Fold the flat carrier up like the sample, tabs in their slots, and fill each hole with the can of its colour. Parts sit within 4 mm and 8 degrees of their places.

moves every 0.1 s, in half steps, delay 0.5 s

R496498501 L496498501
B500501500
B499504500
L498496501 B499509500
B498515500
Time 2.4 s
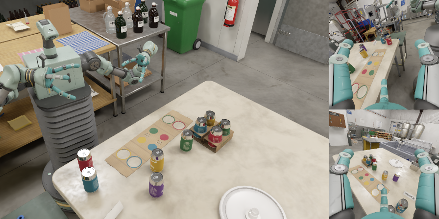C538 R409655494600507498495533406142t500418647i571541647m429541647e310699465 L467702600468515406406479528142t500582647i571459647m429459647e454754665

B497520500
B496524500
B496528501
B496533501
B495537501
B494541500
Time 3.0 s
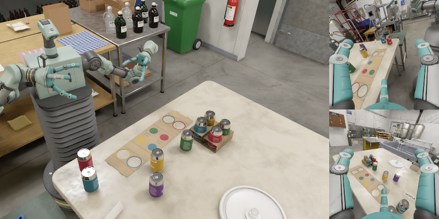C538 R411655496600507498495533406142t500418647i571541647m429541647e313699468 L470701603468515406406479528142t500582647i571459647m429459647e458754668

B494545500
B493550500
B493554501
B492557501
B492559501
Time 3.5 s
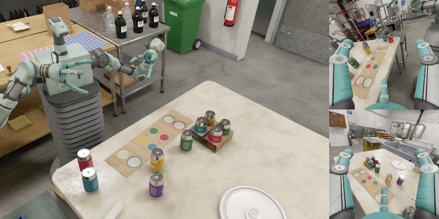C538 R422655506600507498496533406142t500418647i571541647m429541647e323699477 L480701613469515406406479528142t500582647i571459647m429459647e467754677

B491562500
B491565501
B491568501
B491569501
B490571500
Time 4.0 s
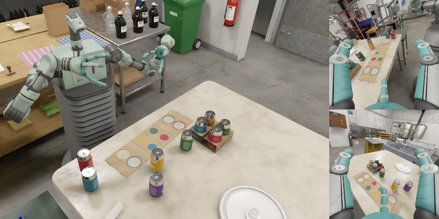C538 R441655523600507498496533406142t500418647i571541647m429541647e342699494 L498701630469515406406479528142t500582647i571459647m429459647e486754695

B490572501
B489574501
B490575501
B489575500
B490575501
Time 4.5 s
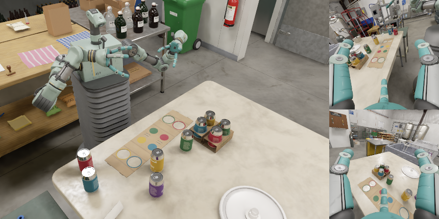C538 R465655546600507498496533406142t500418647i571541647m429541647e366699517 L522701653469515406406479528142t500582647i571459647m429459647e509754718

B489575501
B490575501
B490574501
B490572501
B490571501
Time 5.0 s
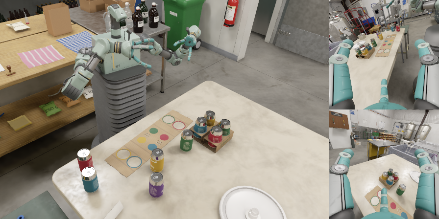C538 R495655575600507498496533406142t500418647i571541647m429541647e398699548 L552702682469515406406479528142t500582647i571459647m429459647e541754749

B490569500
B491568501
B491565501
B491563501
B492559500
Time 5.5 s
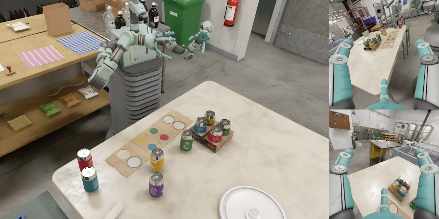C538 R522655601600507499496533406142t500418647i571541647m429541647e425699573 L579702708469515406406479527142t500582647i571459647m429459647e568754775

B492556500
B493553501
B493550501
B494546501
B494541500
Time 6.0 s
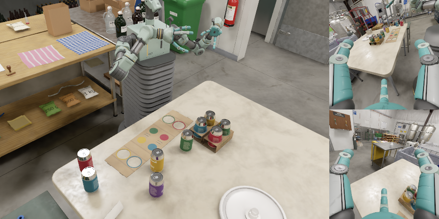C538 R544655622600507499497533406142t500418647i571541647m429541647e445699591 L601702729470515406406479527142t500582647i571459647m429459647e587754793

B495537500
B495533500
B496528500
B497524500
B498519500
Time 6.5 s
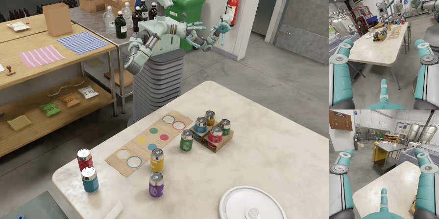C538 R565655642600507499497533406142t500418647i571541647m429541647e467699612 L621702749470515406406479527142t500582647i571459647m429459647e609754815

B498514500
B498509500
hold
L493496500
hold
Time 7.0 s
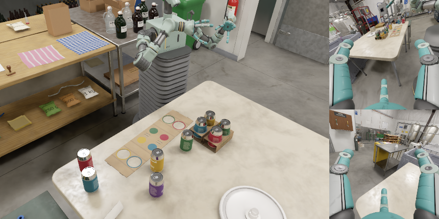C538 R575655652600507499497533406142t500418647i571541647m429541647e477699622 L632701760470515406406479527142t500582647i571459647m429459647e619754824

hold
hold
hold
hold
hold
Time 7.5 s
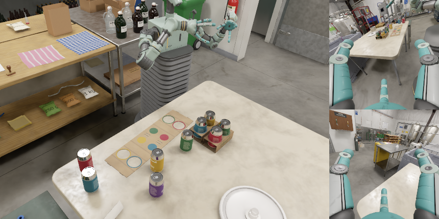C538 R578655654600507499497533406142t500418647i571541647m429541647e478699624 L634701762470515406406479527142t500582647i571459647m429459647e620754826

hold
hold
hold
hold
hold
